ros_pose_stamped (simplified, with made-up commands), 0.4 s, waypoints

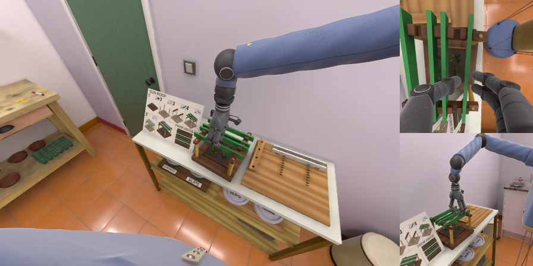R 602 183 217, -3 1 -100, -99 13 3, 22, tips 0 -23 176, 15 21 178, -15 22 178. Base. Camera 130 36 745, 63 33 -71, 46 -89 0
pose: {position: {x: 0.6018, y: 0.1828, z: 0.2167}, orientation: {x: 0.660, y: -0.751, z: -0.013, w: 0.009}}
gripper: {position: 0.0224}
thumb: {thumb_x: 0.0000, thumb_y: -0.0232, thumb_z: 0.1762}
index: {index_x: 0.0152, index_y: 0.0213, index_z: 0.1776}
middle: {middle_x: -0.0152, middle_y: 0.0220, middle_z: 0.1777}
base: {forward: 0.0000, left: 0.0000, turn_left: 0.000}

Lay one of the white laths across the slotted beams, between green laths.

pose: {position: {x: 0.6367, y: 0.1209, z: 0.2475}, orientation: {x: 0.666, y: -0.746, z: -0.014, w: 0.007}}
gripper: {position: 0.0073}
thumb: {thumb_x: 0.0000, thumb_y: -0.0106, thumb_z: 0.1726}
index: {index_x: 0.0152, index_y: 0.0118, index_z: 0.1752}
middle: {middle_x: -0.0152, middle_y: 0.0125, middle_z: 0.1753}
